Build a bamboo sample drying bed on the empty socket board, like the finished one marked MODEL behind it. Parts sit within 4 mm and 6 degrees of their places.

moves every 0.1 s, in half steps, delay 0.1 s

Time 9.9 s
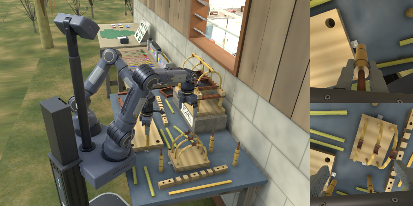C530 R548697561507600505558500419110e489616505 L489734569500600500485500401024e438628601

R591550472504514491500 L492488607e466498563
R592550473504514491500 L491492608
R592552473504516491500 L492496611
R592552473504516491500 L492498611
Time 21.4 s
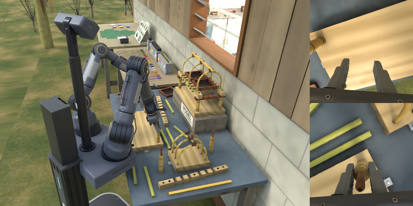C530 R507746586531595495485499401023e477622552 L479735647501600500485501401041e414633637

R499510497
R499510497
R499510497
R501510498
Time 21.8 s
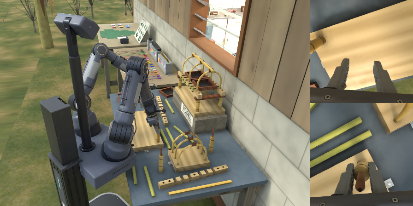C530 R507749586531595495485500401023e477623554 L479735647501600500485500401041e414633637

hold
R498502499
hold
hold
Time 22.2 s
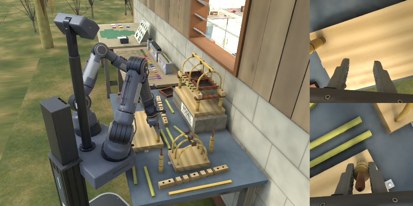C530 R507750586531595495485500401023e477624556 L479735647501600500485501401041e414633637

R499500497499500502517
hold
hold
hold
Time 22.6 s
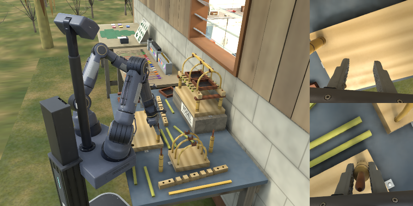C530 R507750586531595495485499401023e477624555 L479735647501600500485500401041e414633637

hold
R498494499
R491474500
R484450501
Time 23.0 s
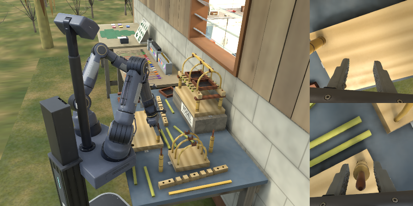C530 R507749586531595494485499401040e477624555 L479735647501600500485500401041e414633637

R482424496502500501500e504466427
R486404491501500503500
R500394482502500505500
R512394475501500507500 L501498494500500500540
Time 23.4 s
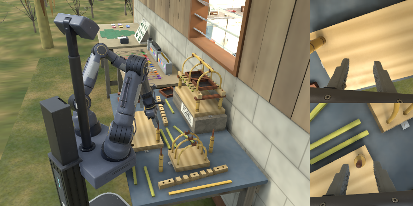C530 R504732585530595495485500401040e477617541 L479735647501600500485500401041e414633637

R523400466500500509500 L505494476500500500540
R531402462500500509500 L511488452500500500540
R538408458502500510500 L517482426500500500540
R542406458501502512500 L523478405500500500540
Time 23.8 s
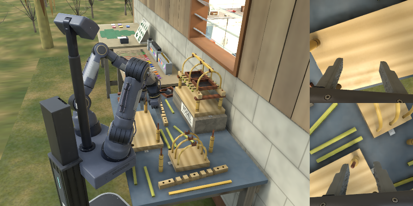C530 R509710579523597497486500401040e479613518 L481734641501600500485500401069e415632635

R543408456501502512500 L525474395500500500534
R546414455502500510500 L525474397
R546416455502500510500 L525476397
R548414454501500512500 L525476395
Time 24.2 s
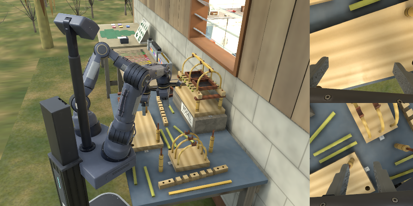C530 R519691569515599498485501401040e479613502 L486729619501600500485500401110e419628627

R548416454499500511500 L524476398
R549414452501500512500 L525474395
R546416453501500512500 L525476395
R546424455501500512500 L525476397499498502500
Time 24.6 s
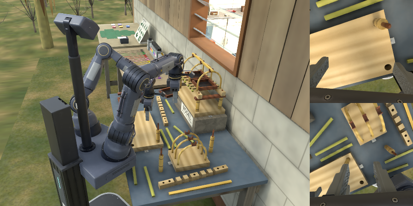C530 R530673560506600500486501401040e479614497 L492724597501600500485500401110e426626618

R539444463500500509500 L525478397
R529468472499500506500 L525480395500500500500e539508454
R514486484 L525484395
L525488397
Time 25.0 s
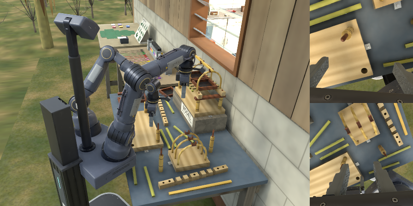C530 R538663552500600500486500401040e480614499 L498720574500600500485500401110e434627608

R497498501500500500500 L524494394
L523502396
L524512398
L524522403
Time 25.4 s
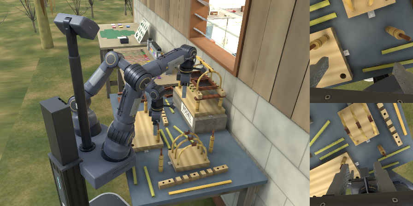C530 R538663552499600500486500401040e481614500 L504719552500600500485500401110e443631595

L521540408
L520558416
L515578436
L508588455
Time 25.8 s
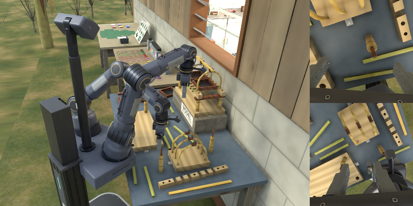C530 R538663552499600500486500401040e481614500 L509729533500600500485500401110e452639580

L502576477
R496498500 L500556491
L499528497
hold
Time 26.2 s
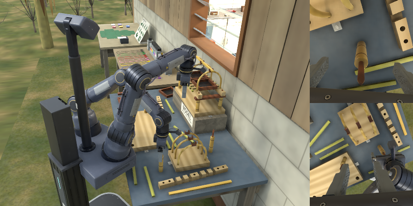C530 R538663552499600500486500401040e481614500 L510744528500600500485500401110e458648574

L497498501
L497498501
hold
hold
R496498500
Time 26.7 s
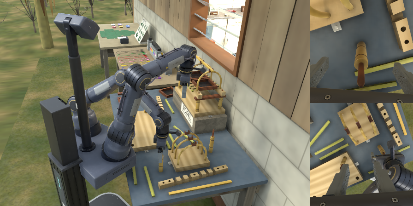C530 R538663552499600500486500401040e481614500 L510745528500600500485500401110e458649573

R495498502 L496498500
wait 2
L497498501
hold
L497506501500500500460
L497518501498500499460
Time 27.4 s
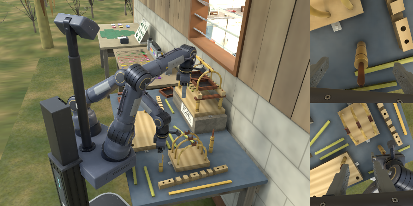C530 R538663552499600500486500401040e481614500 L510745528500600500485500401110e458648574

L496528503498500499460
L495530502
L496524500500500500460
L498510499500500500460
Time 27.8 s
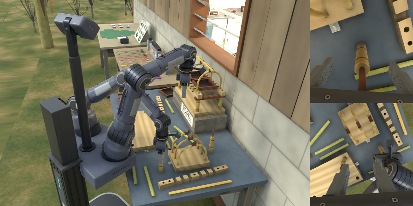C530 R538663552499600500486500401040e481614500 L510750529500600499485499401088e459651573

L498500499501500498470
hold
L497498501500500500460
L497498501500500500460
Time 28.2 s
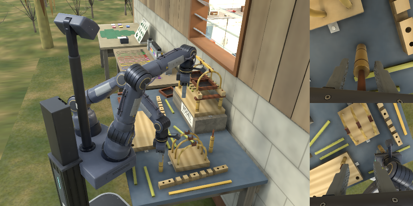C530 R538663552499600500486500401040e481614500 L510751528500600500485500401043e459651573

L497498501500500500471
hold
hold
hold
R511514505500498500540 L496476503
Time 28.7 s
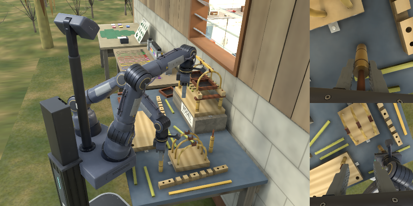C530 R538663552499600500486500401040e481614500 L510751529500600500485500401024e459651573

R528534511500494500540 L492454512
R546552520500490500540 L479448541e478458543
R560566524501486498540 L461454572e469448565
R567572527501484498540 L452466592e462446575
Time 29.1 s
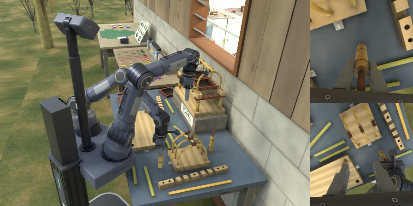C530 R544669554499600500490500401040e483614505 L508744532500600500485500401024e457646577

R565576526501484498540 L450476596
R564576524501486498540 L450484596
R564576524501486498528 L449486598
R561576525501486498500 L449488598
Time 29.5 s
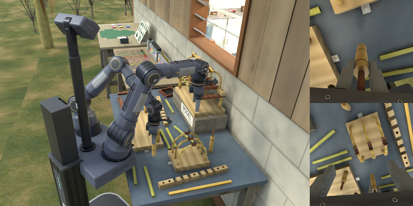C530 R558686560499600500501500400096e493618518 L498739552501600499485500401024e448635593

R560578524501486498500 L451490594
R558580523501488498500 L450494596
R558584523501488498500 L449494598
R554586521501488498500 L449496600
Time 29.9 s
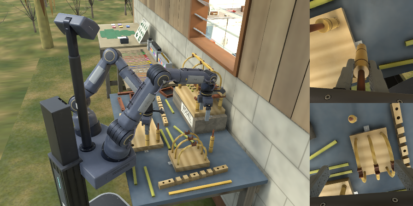C530 R572703565500600500511500401110e504626529 L488737572501600499485500401024e437628606

R550584521501488498500 L451496594
R546590520501488498500 L449496598
R541592517501490498500 L451496599
R533594514501492498500 L451496599
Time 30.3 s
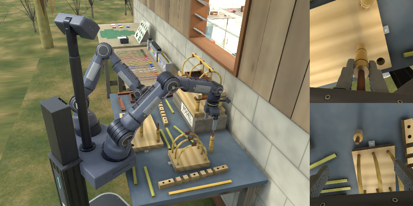C530 R583722570500600500520500402110e516638537 L478736593501600499485500401024e424625617

R526592510 L450496596
R515576505500496500500 L449498598
R505552503 L449498598
R499526502 L449498598
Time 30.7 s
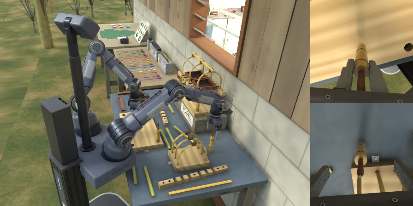C530 R589741572500600500524500403110e524651541 L468736614500600499485500401024e411623625

L451498594
L451498594
L451498599
L452502597
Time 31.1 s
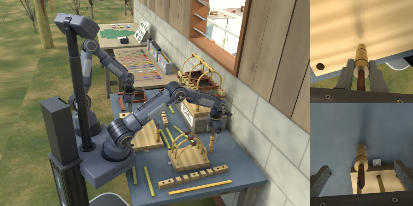C530 R590745572500600500524500403110e525653541 L457736635500600500485500401024e400623630

L451504594
L450506596
L455508590e477520529
L467516566
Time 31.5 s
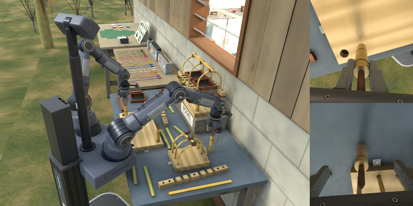C530 R590745572500600500524500403110e525653541 L447737656500600500485500401024e393625634

L479522541
L490516517
hold
hold
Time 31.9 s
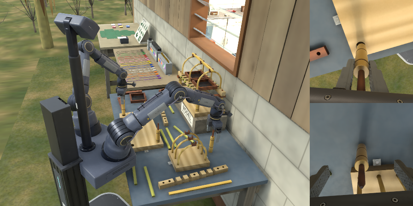C530 R589745572500600500524500403110e525653541 L442740666500600500485500401024e391629638

hold
L498498499
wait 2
R501498498
hold
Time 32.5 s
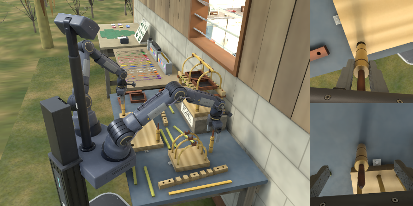C530 R590745572500600500524500403110e525653541 L442741666500600500485500401024e391628638

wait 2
L498500499
L500504500
L500508500501500498500
L501510498
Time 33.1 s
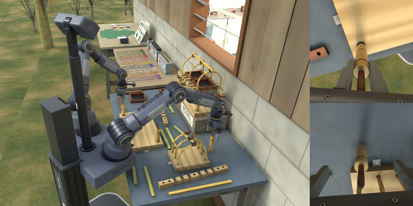C530 R590745572500600500524500403110e525653541 L442741666500600500485500401024e391629639

L499510497
L499510497
L498510499
L498510499
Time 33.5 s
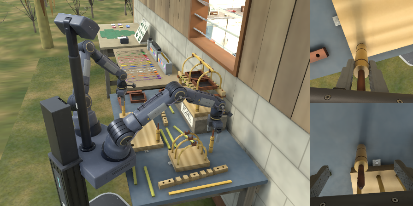C530 R590745572500600500524500403110e525653541 L443743666501600500485500401024e392630639

L498510499
L498510499
L498510499
L498510499
